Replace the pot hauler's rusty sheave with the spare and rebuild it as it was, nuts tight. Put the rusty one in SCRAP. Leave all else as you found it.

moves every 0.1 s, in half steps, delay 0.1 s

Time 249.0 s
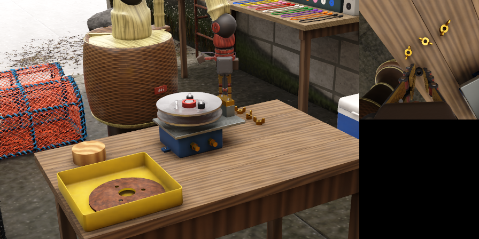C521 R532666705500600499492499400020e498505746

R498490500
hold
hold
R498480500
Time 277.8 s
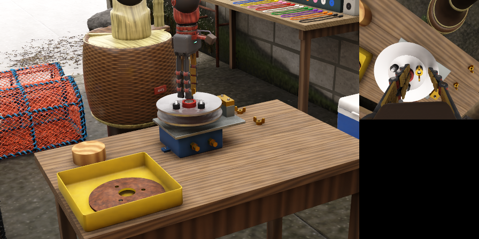C521 R500636658500600500528500596051e472500736

R500496504500384500500
R500498504500384502500
R500498502500384502500
R500496502500384500500
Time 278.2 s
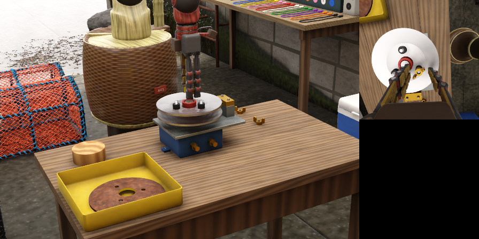C521 R500637659500600500447500585051e472500736

R500496502500384500500
R500496502500386500500
R500496504500386500500
R500496502500384500500
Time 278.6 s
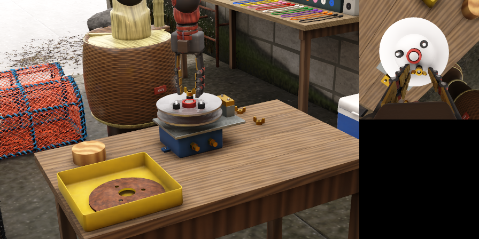C521 R501636659500600500401500517051e472500736

R498498502498384500500
R500498502498384502500
R500496504500384502500
R500496502500384502500
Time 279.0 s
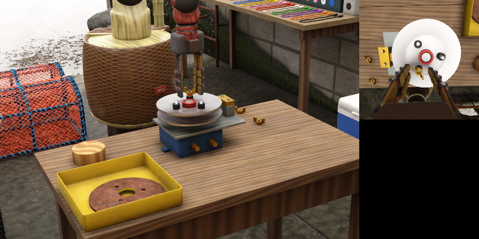C521 R501636659500600500422500437051e472500736

R500498502500386500500
R500498502500386500500
R500496502500384500500
R500496502498384500500
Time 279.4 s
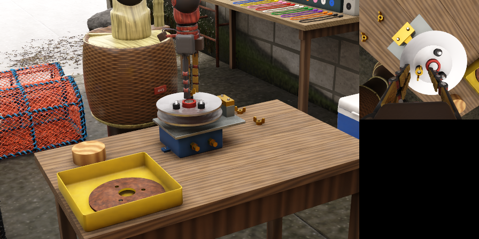C521 R501637659500600500494500400051e472500736

R500496504498384500500
R500496504500384502500
R500496502500384502500
R500496502500384500500
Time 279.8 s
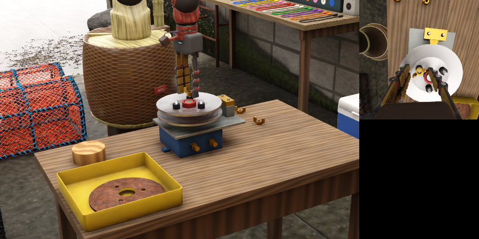C521 R501636659500600500571500430051e472500736

R500496502500384500460
R500496504500386500460
R500498504500392500460
R500498502498432500500
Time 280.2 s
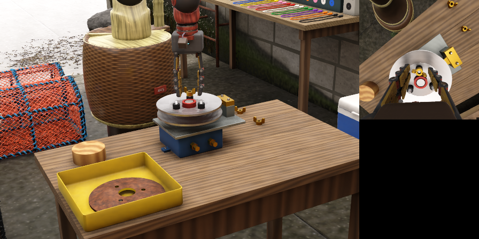C521 R501637659500600501600500504051e472500736

R500496502498474500500
R500496504500496500460
R500496504500500500460
hold
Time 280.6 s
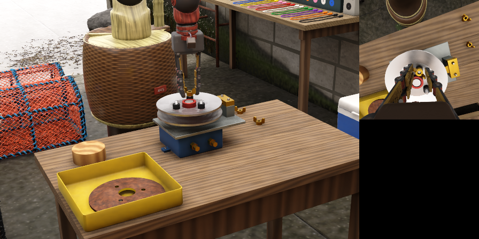C521 R500637659500600500599500516026e472500736

hold
hold
hold
hold
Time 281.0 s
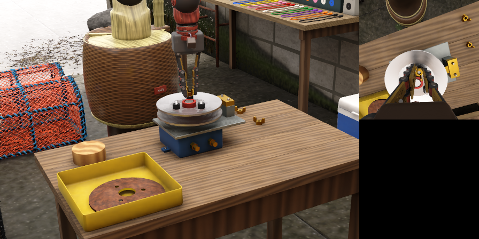C521 R501637659500600500599500516019e472500736

R500496500500548500500
R500496500500594500500
R498496500500614500500
R498496500500616498500
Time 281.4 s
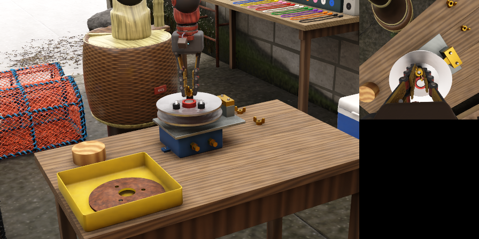C521 R501637659500600500593500464019e472500736

R498496500500618498500
R498496502500618500500
R496496502500618500500
R496496502500618500500
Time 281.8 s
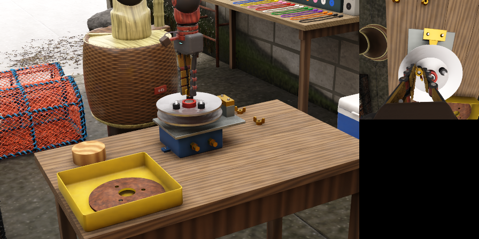C521 R501637659500600500535500406019e472500736

R496496502500616500500
R496496504500616498500
R496496504500616498500
R496496504500616500500
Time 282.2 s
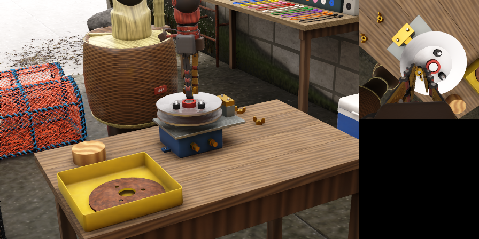C521 R501637658501600499453500412019e472500737

R496496504502616500500
R495496506502618500500
R497496506502618500500
R497496506502616498500
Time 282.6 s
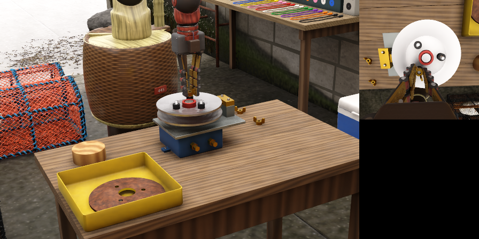C521 R501637658500600500403500477019e472500736

R497496506500616498500
R497496506500616498500
R499496506502618498500
R499496506502618498500
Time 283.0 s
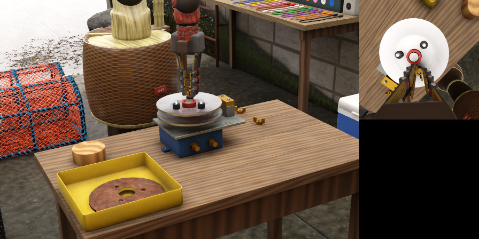C521 R500637658500600500418500557019e472501736

R499496506500616498500
R499496506500616498500
R502496504500616498500
R502496504500616498500
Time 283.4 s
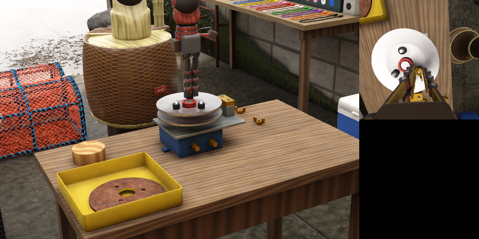C521 R500637658500600500488500599019e472501736

R502496504500616498500
R502496504500616498532
R502496502500616500500
R502496502500608500500
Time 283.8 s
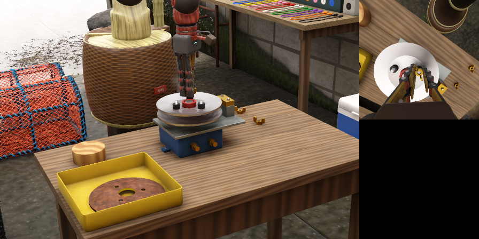C521 R500637659500600501566500575019e472501736

R500496502500570498500
R500496502500520498500
R500496504498458500500
R500496502498410502500
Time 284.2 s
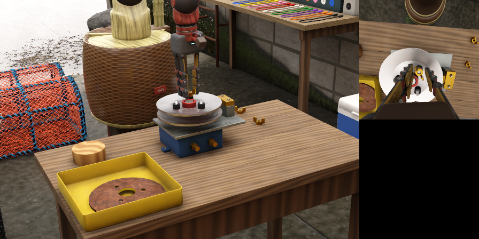C521 R501637659501600500578499562041e472501736

R500496504500388502500
R500498502500384500500
R500498502500384500500
R498496502500384500500
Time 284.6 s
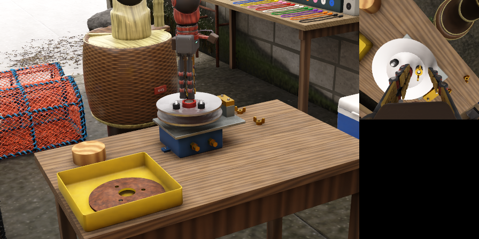C521 R501637659500600500507500600051e472501736

R500496504500384502500
R500496504498384500500
R500498502500384500500
R498496502500386500500
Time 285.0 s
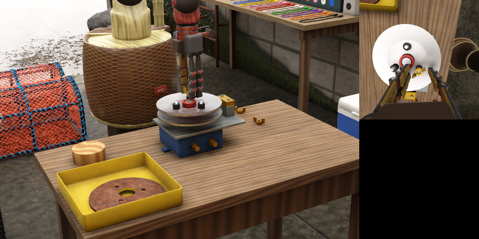C521 R501637659500600500430500572051e472501736

R500498502500386502500
R500496502498384500500
R500496504500384500500
R498496504500384502500
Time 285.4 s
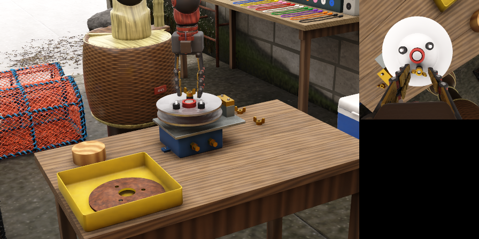C521 R500637659500600500400500496051e472501736

R500498502500384502500
R500498502500384500500
R500496502500386500500
R500496502498386500500
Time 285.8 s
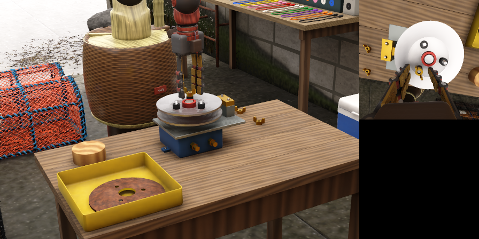C521 R500637659500600500436500423051e472501736

R500496502498384500500
R500496504500384500500
R500496504500384502500
R500498502500384502500
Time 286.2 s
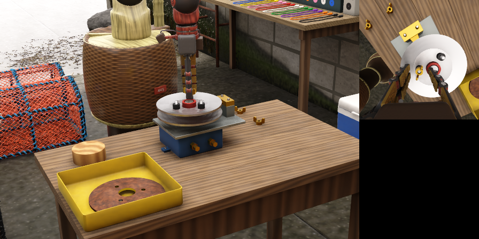C521 R500637659500600500515500401051e472501736

R500498502500384500500
R500496502500384500500
R500496502498384500500
R500496502498384500460
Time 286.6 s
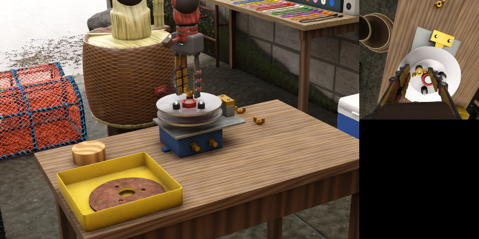C521 R500637659500600500584500446051e472501736

R500496504500386500460
R500496504500394500460
R500496502500432500500
R500496502500472500500
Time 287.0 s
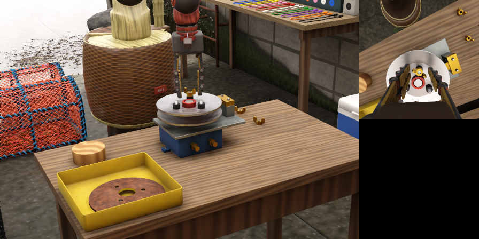C521 R500637659500600501599500513046e472501736

R500496502500494500460
R500498504498500500462
hold
Re510496483
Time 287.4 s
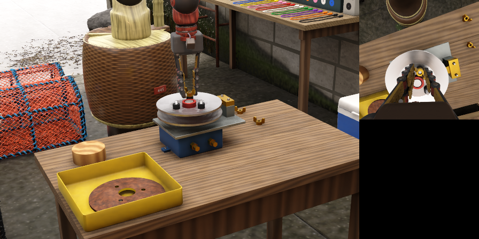C521 R500637659501600500599499516021e472501736

hold
hold
hold
R500496502500548500500
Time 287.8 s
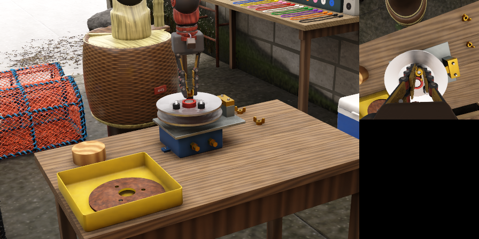C521 R501637659501600500599499516019e472500736

R500496502500594500500
R498496502500614500500
R498496502502614498500
R498496502500614498500
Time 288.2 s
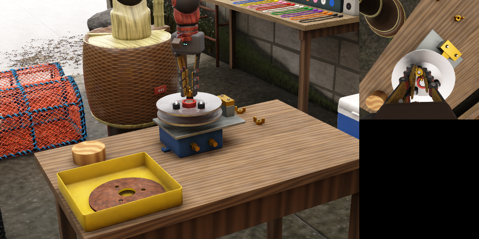C521 R501637659500600500584500445019e472500736

R498496502500616500500
R498496502500616500500
R498496502500616498500
R496496502500614498500
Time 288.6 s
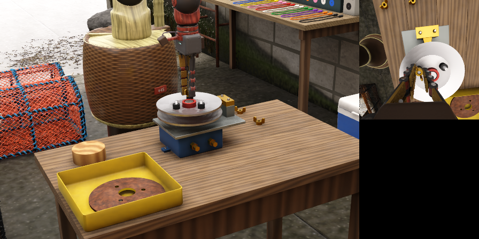C521 R501637659500600500515500401019e472500736

R496496504500614500500
R496496504500616500500
R496496504500616498500
R496496504500616498500
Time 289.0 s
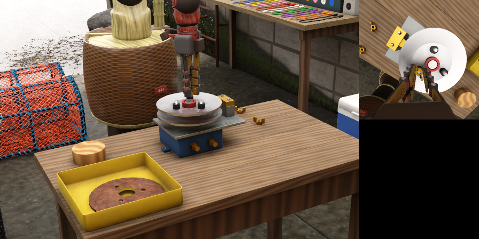C521 R501637658500600499437500422019e472500736

R498496504502616500500
R497496506502614500500
R497496506500614498500
R497496506500616498500
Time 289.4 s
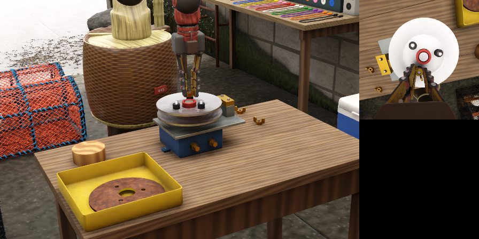C521 R501637658500600499400499495019e473500736

R497496506500616498500
R497496506500616498500
R499496506500614498500
R499496506500614498500
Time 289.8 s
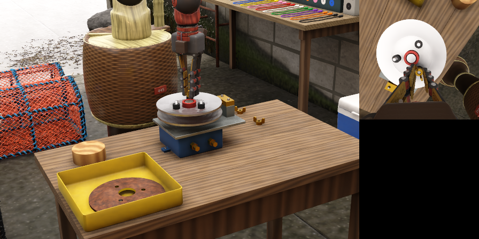C521 R500637658499600500429500571019e473500736

R500496504500616498500
R500496504500616498500
R500496504500616498500
R500496504500614498500
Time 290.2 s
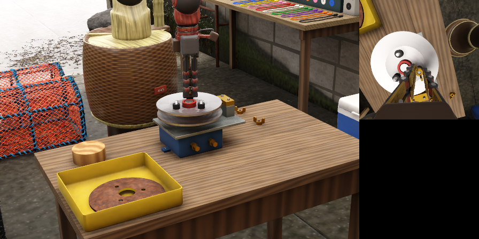C521 R500637659499600501505500600019e473501736

R500496504500614498532
R500496502498616498500
R500496502500608500500
R500496502500568500500
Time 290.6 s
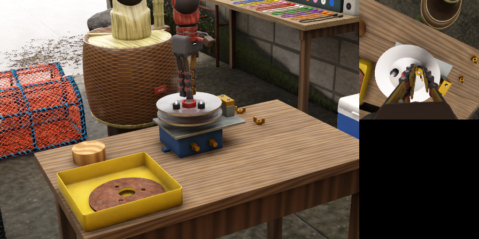C521 R500637659500600500576500565024e472500736

R502498502500520500500
R502496502498462500500
R500496504500416500500
R498496504500394500500
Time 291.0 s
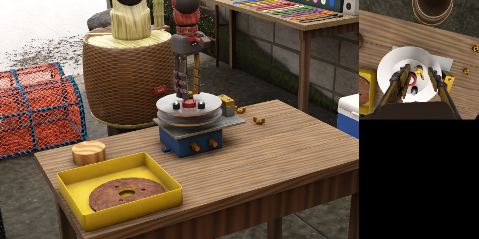C521 R501637659500600500563500578051e472500736

R500496502500392500500
R500496502500392500500
R500496502500392500500
R500498502498392500500
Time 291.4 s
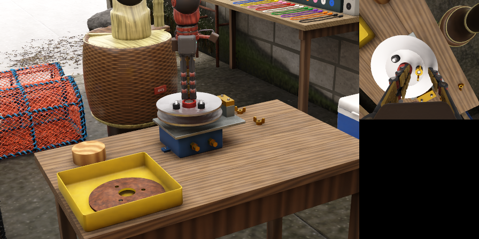C521 R500637659500600501489499599051e472501736

R500496502498392500500
R500496504500392502500
R500496504500392502500
R500498502500392500500
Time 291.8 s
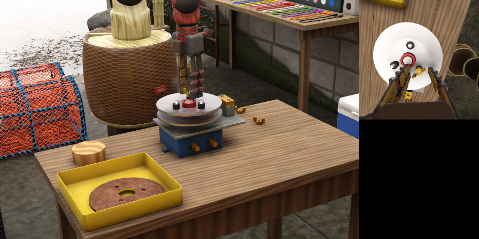C521 R501637659500600500422500563051e473501736

R498496502500392500460
R498496502500392500460
R500496504500400500460
R500498504500436500500
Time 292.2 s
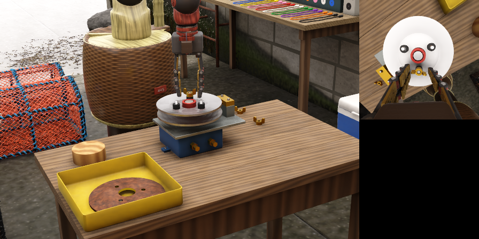C521 R500637659500600500400500491051e472501736

Re509496489
R500496502498496500460
R500496502498500500460
R500496502500500500463
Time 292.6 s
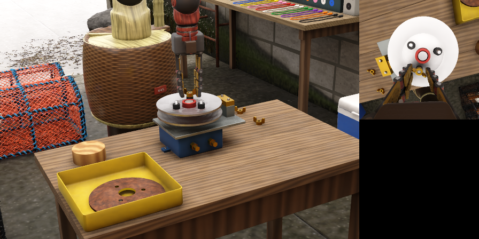C521 R501637659500600500402500480036e472500736

hold
hold
hold
hold
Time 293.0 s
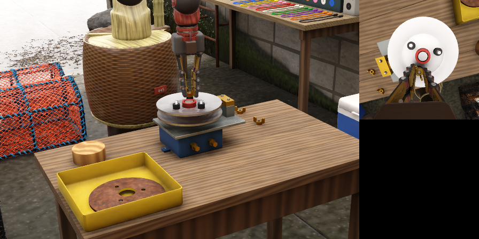C521 R501637658500600500402500480019e473500735

R498496504500514500500
R498496504500528500500
R498496504500536500500
R498496504500540500500
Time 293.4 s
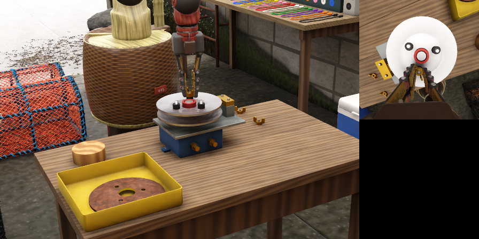C521 R501637659500600500400500495019e473500735

R500496504500542500500
R500496504500544500500
R498496504500540498500
R498496502500536498500
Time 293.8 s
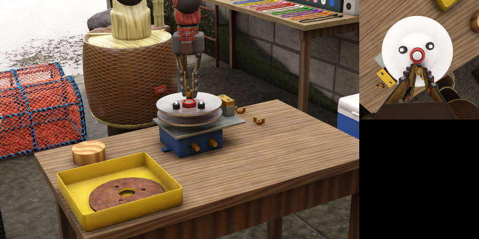C521 R501637659499600500402499521021e473500736

R498496502500524498500
hold
hold
R496496502500506498524
hold
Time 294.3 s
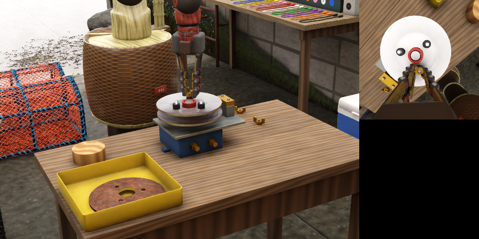C521 R501637659500600500404499530022e473500736

hold
hold
hold
hold
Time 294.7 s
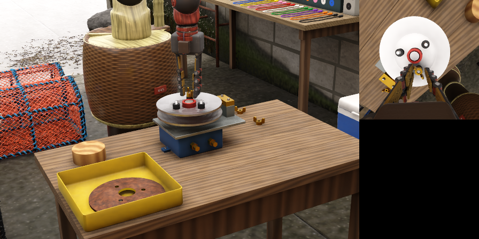C521 R500637659500600500405500531040e472500736

hold
hold
R500494502
R500480502
R500466502500500500493
